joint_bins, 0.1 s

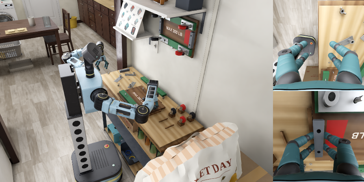R joints 78 43 -74 101 -97 98 138, 477 -161 65, 0 2 -100, -16 99 2, 16, tips 19 -16 130, 19 17 131, -19 17 131, -19 -16 130. L joints 92 123 -70 133 -75 107 19, 232 450 161, 0 -1 -100, 99 14 0, 56, tips 19 36 131, 19 -36 131, -19 -36 131, -19 36 131. Torso joints 594. Base. Camera -127 -1345 1129, 31 77 -57, 93 -37 1

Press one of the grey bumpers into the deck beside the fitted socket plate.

127 128 128 128 127 127 128 4 128 128 128 128 128 128 128 128 128 128 128 128 128 128 128 128 128 128 128 128 128 128 128 128 128 128 128 128 128 128 128 128 128 128 128 128
